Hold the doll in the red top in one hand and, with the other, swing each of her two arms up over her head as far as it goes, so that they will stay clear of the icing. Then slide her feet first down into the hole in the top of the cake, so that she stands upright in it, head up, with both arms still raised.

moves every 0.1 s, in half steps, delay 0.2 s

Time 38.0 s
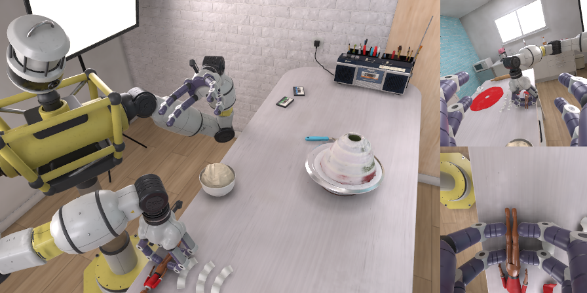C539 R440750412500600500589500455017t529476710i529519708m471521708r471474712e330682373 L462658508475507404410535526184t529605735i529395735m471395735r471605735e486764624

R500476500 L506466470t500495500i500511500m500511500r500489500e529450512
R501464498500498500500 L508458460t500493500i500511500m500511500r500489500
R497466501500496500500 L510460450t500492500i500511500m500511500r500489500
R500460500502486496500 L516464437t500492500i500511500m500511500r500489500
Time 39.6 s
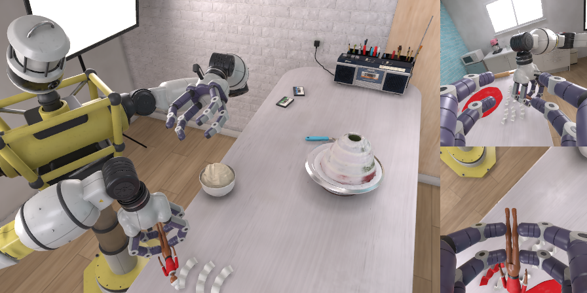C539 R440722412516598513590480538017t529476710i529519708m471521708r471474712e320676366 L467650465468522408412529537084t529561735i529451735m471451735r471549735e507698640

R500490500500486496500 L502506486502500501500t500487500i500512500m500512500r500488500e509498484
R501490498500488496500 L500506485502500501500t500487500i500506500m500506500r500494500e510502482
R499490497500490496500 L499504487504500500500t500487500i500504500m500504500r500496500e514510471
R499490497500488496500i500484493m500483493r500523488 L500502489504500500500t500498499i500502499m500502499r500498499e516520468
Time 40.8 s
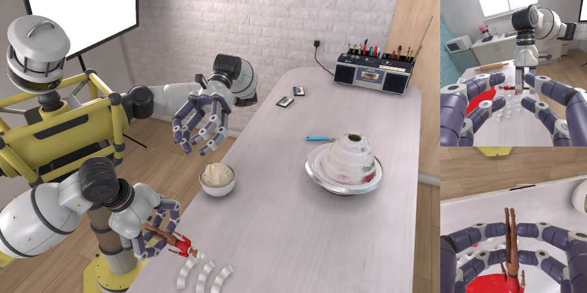C539 R440710409527594522545468583013t530477711i529516707m471519707r471476712e313679362 L468654450463536414414521546041t529534734i529468735m471468735r471532735e519704608

R500472485491458479500e479506489 L501492472513502499500e513484434
R499472482492458477500e483512489 L503490473513504499500
R500474480492460477500e479512489 L501484477513502501500e508476440
R498478480490458476500 L498486480513502501500e508482436
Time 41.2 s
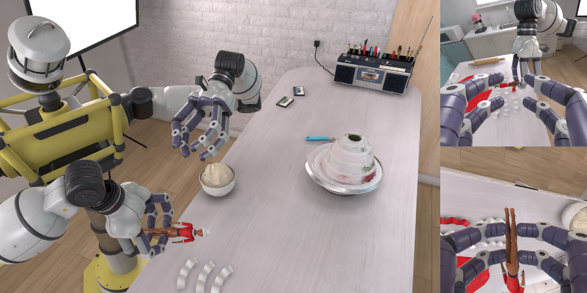C539 R441703406534590526509469595013t530477711i529516707m471519707r471476712e309680360 L469652444460544419415516551041t529533734i529467735m471467735r471533735e521700592

R499480476490460478500 L500486480513502499500e506478435
R499472476489462476500 L500478480513502499500e503466441
R498478480489462476500t500512492i500489496m500487495r500521488 L496480483513502499500
R499480476487462475500 L499484482512502498500
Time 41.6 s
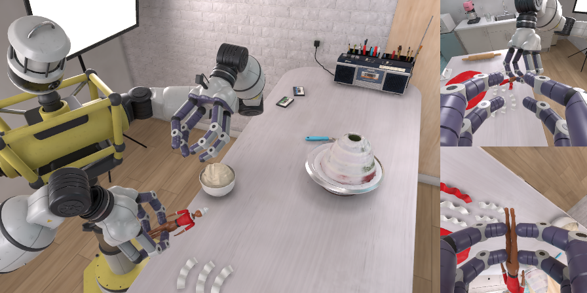C539 R440698402540586531473478594013t530477711i529516707m471519707r471476712e306683358 L468649440458551425417510554041t529533734i529467735m471467735r471533735e523695578

R501484472487462475500 L500488478512502498500
R500480474487464475500 L497488477513502499500
R498480473487464475500 L494488474513502499500
R501480472487468475500e493512495 L493496465512502498500e495462456
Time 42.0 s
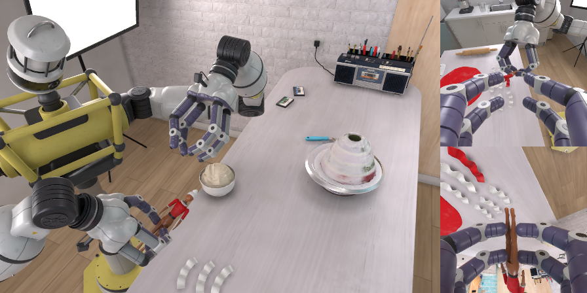C539 R441693396545582536443495582013t530477711i529516707m471519707r471476712e303687357 L468646436456558432418505557041t529533734i529467735m471467735r471533735e522688566

R502480470490474478500e487506495 L493504456509502499500e493466460
R499480476493484486500 L490504457506500500500
R499484478495492491500 L491504459503498499500
R502486486 L494502467
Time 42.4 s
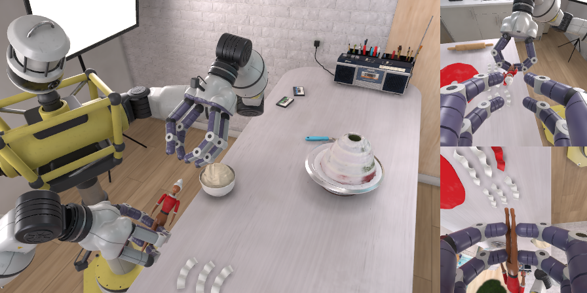C539 R441688390550577540427512567013t530477711i529516707m471519707r471476712e301688356 L466647426454564439419499559041t529533734i529467735m471467735r471533735e521682556

R499492491 L498502480
R501496498
L501500498
R500498500498500499500
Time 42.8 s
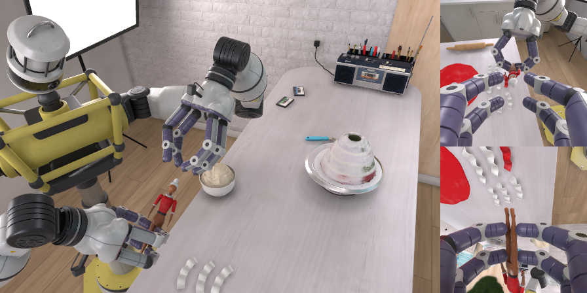C539 R441687388550577539427513567013t530477711i529516707m471519707r471476712e301688356 L465647423455564438419500559041t529533734i529467735m471467735r471533735e520681552

L500500500500500500500
hold
hold
L498502499501498503500
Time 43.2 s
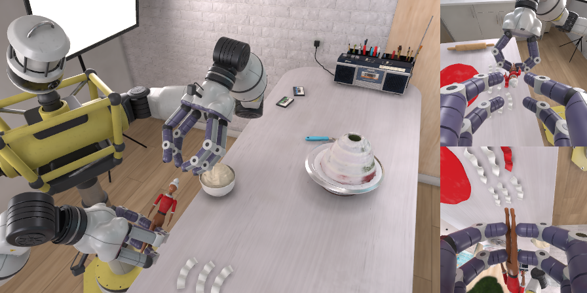C539 R441687388550577539427514567013t530477711i529516707m471519707r471476712e301687356 L465647423455564438419500559041t529533734i529467735m471467735r471533735e520681552

L495506496502496505500
L494510493505490509500
Rt500513491i500490497m500487496 L495510491509484515500
L495510491511480520500
L493512491513478521500
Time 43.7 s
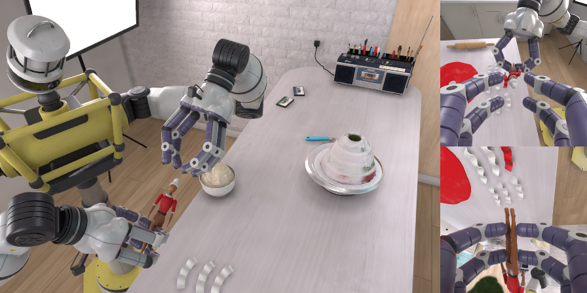C539 R441687388550577539427514567013t530477711i529516707m471519707r471476712e301687356 L464649421455564437415491552041t529533734i529467735m471467735r471533735e520682552

L491514490514476523500
L489514489514478523500
L489518485511480520500
L487524479506484516500
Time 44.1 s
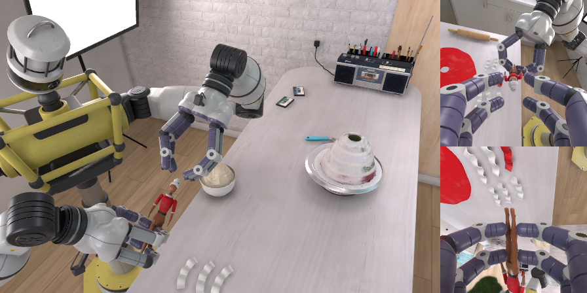C539 R441687388550577539427514567013t530477711i529516707m471519708r471476712e301687356 L462652419456563436410471534041t529533734i529467735m471467735r471533735e520682553

L480532474502492510500
L476536468
L474538463
L474536463
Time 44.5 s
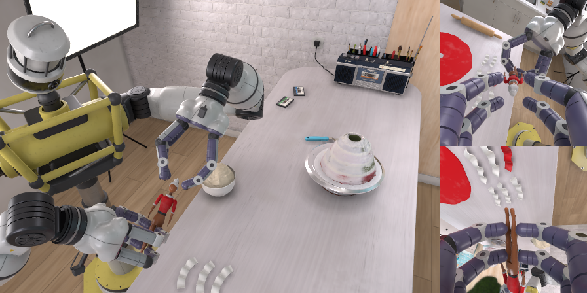C539 R441686388550577539427514567013t530477711i529516707m471519708r471476712e301687356 L459657414456562435411463526041t529533734i529467735m471467735r471533735e520686551

L475534466500500500500
L475534466
L478530465
L482522466
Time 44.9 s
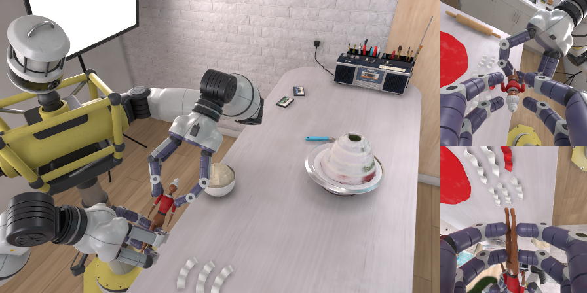C539 R441686388550577539427514567013t530477711i529516707m471519708r471476712e301687356 L454665406455562436411463526041t529533734i529467735m471467735r471533735e519689545

L484512467
L488502467
L496490468
L500480470
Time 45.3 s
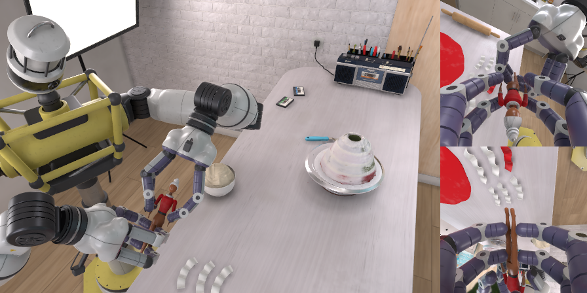C539 R441687388550577539427514567013t530477711i529516707m471519708r471476712e301687356 L449669398455562436411463526041t529533734i529467735m471467735r471533735e517690539

L504472476
L505470478
L510466482
L510464487
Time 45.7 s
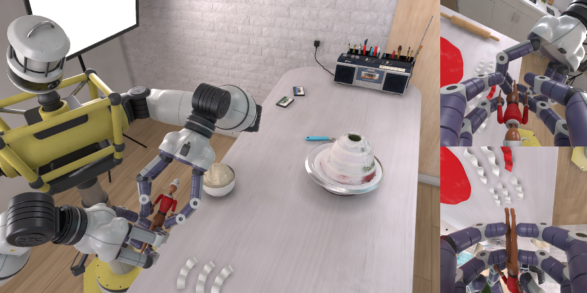C539 R441686388550577539427514567013t530477711i529516707m471519708r471476712e301687356 L450664392455562436411463526041t529533734i529467735m471467735r471533735e514686533

L510466496
L514466502
L517466507
L517468511
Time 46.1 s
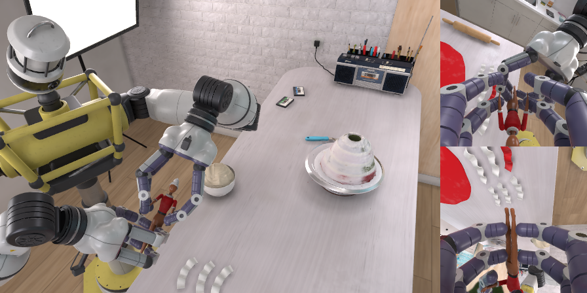C539 R441686388550577539427514567013t530477711i529516707m471519708r471476712e301687356 L453656390455562436411463526041t529533734i529467735m471467735r471533735e513681530

L516472518e505480515
Rt500513490i500490498m500487496 L515476521
L518478525
L516484529
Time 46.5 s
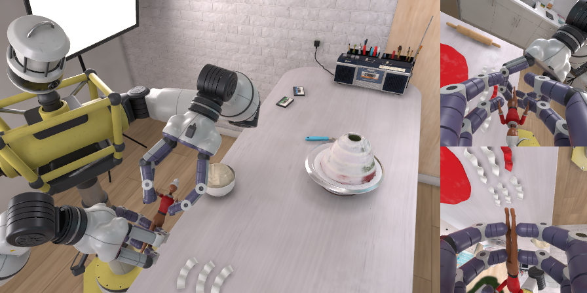C539 R441686388550577539427514567013t530477711i529516708m471519708r471476712e301687356 L456650394455562435411463526041t529533734i529467735m471467735r471534735e514677533

L514488530r500499499
L511492531
L510496528
L507502525r500501500
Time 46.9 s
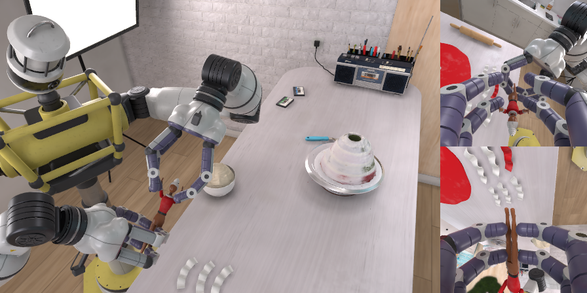C539 R441687388550577539427514567014t530477711i529517708m471520708r471476712e301687356 L459647399456562435411463526041t529533734i529467735m471467735r471533734e516677538

L505504519
L503504514
L502502510
L501502507
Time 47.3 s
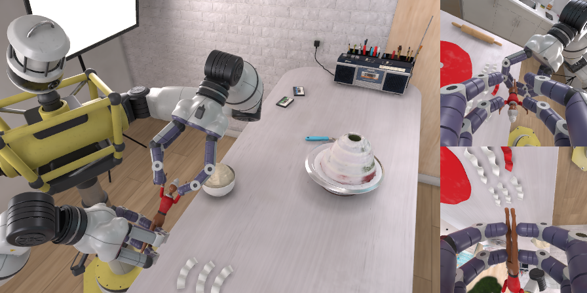C539 R441687388550577539427514567014t530477711i529517708m471520709r471476712e301687356 L460647404456562435411463526041t529533734i529467735m471467735r471533734e517678541

R500500500502500501500
hold
hold
hold
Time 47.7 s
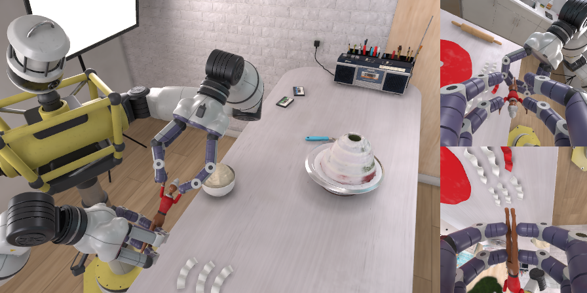C539 R441687388550577539427514567014t530477711i529517708m471520709r471476712e301687356 L461648406455562435411463526041t529533734i529467735m471467735r471533734e517678542

L499500502499502497500
L497502501498504495500
L497502501496504494500
L497502501497504497500
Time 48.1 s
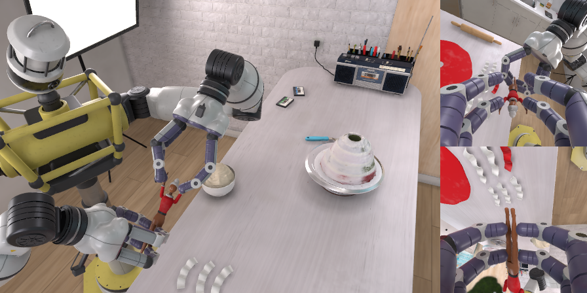C539 R441687388550577539427514567014t530477711i529517708m471520709r471476712e301687356 L460648406456562435410466528041t529533734i529467735m471467735r471533734e517678542

L499500502
L500500500498502499500
hold
L499500502500500500500
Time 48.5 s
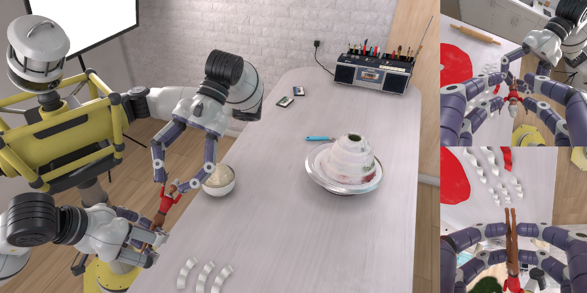C539 R441687388550577539427514567014t530477711i529517708m471520709r471476712e301687356 L460648406455562435411468531041t529533734i529467735m471467735r471534734e517679542

L501498503t500506500i500494500m500495500r500505500
Rm500486494 L503494503
L507486505m500495500
L513474510
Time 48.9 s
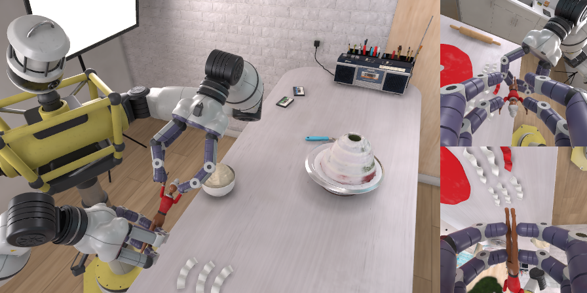C539 R441687388550577539427514567014t530477711i529517708m471520709r471476712e301687356 L461647406455562435411467531051t529538734i529462735m471463735r471538734e517679542

R500500500501500498500 L517464516
R499502502503504497500 L519452521505496498500
R498504506508510497500 L517444522510490496500
R495508511513520495500 L500452515516478492500
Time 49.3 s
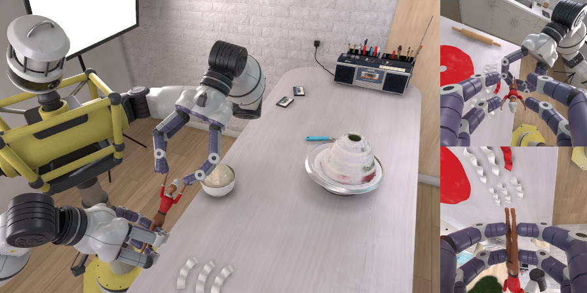C539 R441687389552576539429513569014t530477711i529517708m471520709r471476712e300688355 L465639410457563436410467528053t529539734i529461735m471461735r471538734e517674542

R497512518518530493500 L485470505521470487500
R498512521523534492500 L477486499520464484500
R498510521523534492500 L481494499515464485500
R502508527522536494500 L488498503508466486500
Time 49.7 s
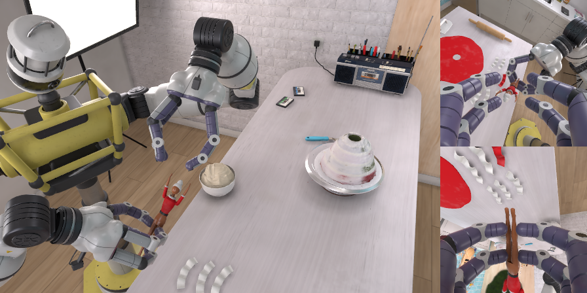C539 R441689392564568535447506585014t530477711i529517708m471520709r471476712e292697353 L463633411477575438404472502053t529539734i529461735m471461735r471538734e513658540

R504506528521536496500 L492500508503468488500
R504504526521536496500 L498502510497470492500
R505504528522536499500 L504504510492472494500
R508502527522536500500 L511508511487476499500
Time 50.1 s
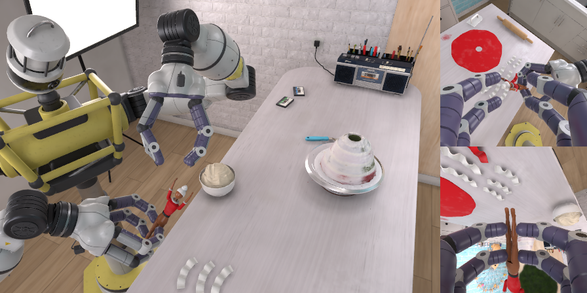C539 R443690397575562525475492596014t530477711i529517708m471520709r471476712e285703351 L463633413498576435405479478053t529539734i529461735m471461735r471538734e511649540

R512498529521536502500e506490500 L512512512484478502500
R514494530520536504500 L516520504482478507500
R514492528520536504500 L515530495477480512500
R516490524519534506500 L511538485476484516500
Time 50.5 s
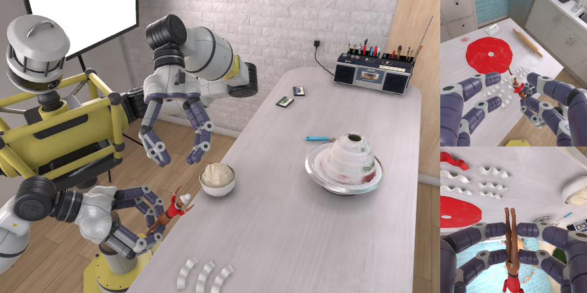C539 R445689403579560512504476597014t530477711i529517708m471520709r471476711e287701352 L466636414509567427411473463053t529539734i529461735m471461735r471538734e514652547

R516490524517532507500 L504546480477488519500
R511492515511522505500 L494548482483494515500
R505496509506510502500 L485548489490498509500e511538520
R501498503 L482542486
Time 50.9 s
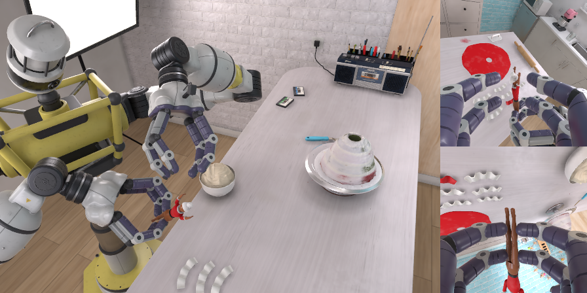C539 R448687407578562502524466591014t530477711i529517708m471520708r471476712e295697354 L467645410510557419418458461053t529539734i529461735m471461735r471538734e518664554

L489530485
L497520488
L497514492
hold
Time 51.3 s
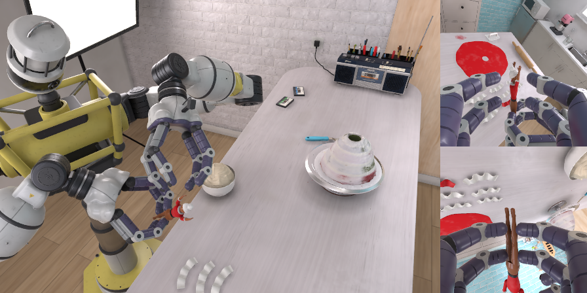C539 R448687407578563502525465590014t530477711i529517708m471520709r471476712e296696354 L464652407509556418419456461053t529539734i529461735m471461735r471538734e519668554

hold
hold
L502502494
L503508488497500501500
R500500500499502502500 L502516479497502503500
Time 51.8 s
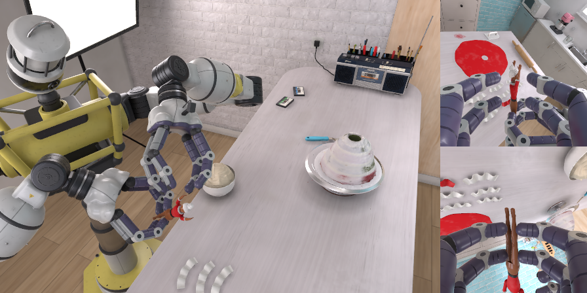C539 R448687407578563502525465590014t530477711i529517708m471520708r471476712e296696354 L464652406509556418419456462053t529539734i529461735m471461735r471538734e519668553

L502520475496504505500
R500498500500500500500 L502522470497502503500
L501522468501496498500
L496516468507490494500
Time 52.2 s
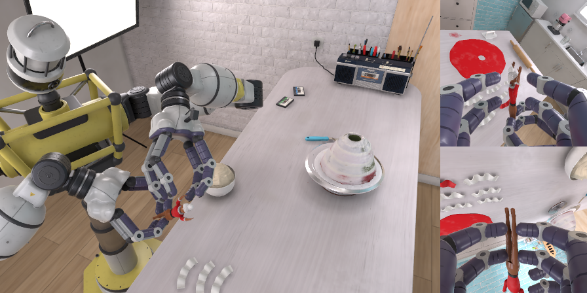C539 R448687407578563502526466590014t530477711i529517708m471520709r471476712e296696354 L465656401506555416419454464053t529539734i529461735m471461735r471538734e519672552

L496510474510484491500
L495508481510486491500
L497506486509488493500
L502506490507492494500
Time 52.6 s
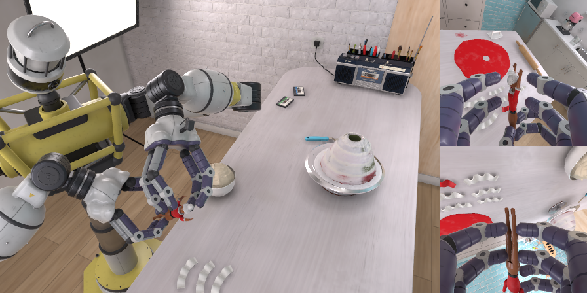C539 R448687407578563502526465590014t530477711i529517708m471520708r471476712e296696354 L464660395516559421421460454053t529539734i529461735m471461735r471538734e516667542

R500500500 L500504494
hold
hold
hold
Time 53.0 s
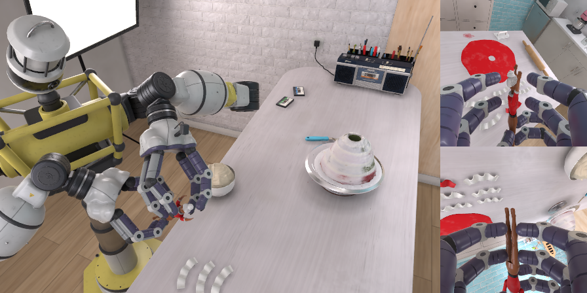C539 R448687407578563502526465590014t530477711i529517708m471520709r471476712e296696354 L465661394520561424421464450053t529539734i529461735m471461735r471538734e514665538

Lt500495500i500505500m500505500r500496500
hold
Li500505500m500505500
Lt500495500i500505500m500505500r500496500
Rt500514490i501489497m501485494r501520489 Li500505500m500505500r500496500
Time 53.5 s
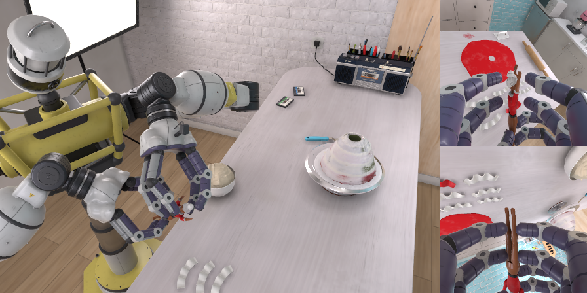C539 R448687407578563502526465590014t530477711i529517708m471520708r471476712e296696354 L465661394520561423421464450043t529534734i529466735m471466735r471535734e514665538

Lt500496500i500505500m500505500
Lt500496500i500505500m500505500r500496500
Lt500496500i500505500m500505500r500496500
Lt500496500i500505500m500505500
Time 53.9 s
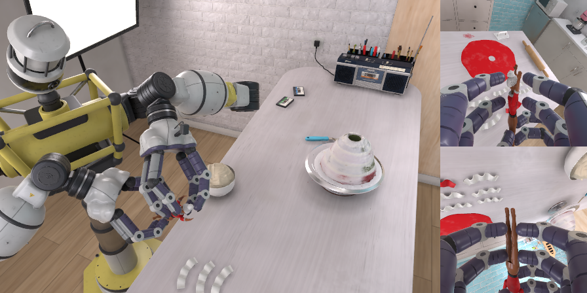C539 R448687407578563502526465590014t530477711i529517708m471519709r471476712e296696354 L465661394520561423421464450031t529528734i529472735m471472735r471530734e514665538

Lt500496500i500505500m500505500r500496500
Lt500496500i500505500m500505500r500496500
Lt500496500i500500499m500505500
Lt500501500i500499500m500500499r500496501
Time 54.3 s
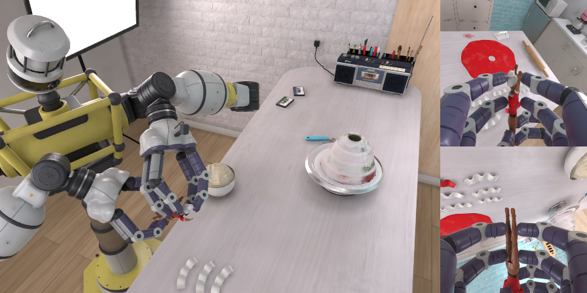C539 R448687407578563502526465590014t530477711i529517708m471519708r471476712e296696354 L465661394520561423421464450023t529525735i529476735m471477735r471525734e514665538

Lr500496501
Lr500496501
Lr500494500
Lt500496499i500506498m500505499r500494498
Lt500488496i500517494m500516495r500484493
Lt500482493i500527489m500526490r500475488
Lt500482492i500528488m500527488r500472487
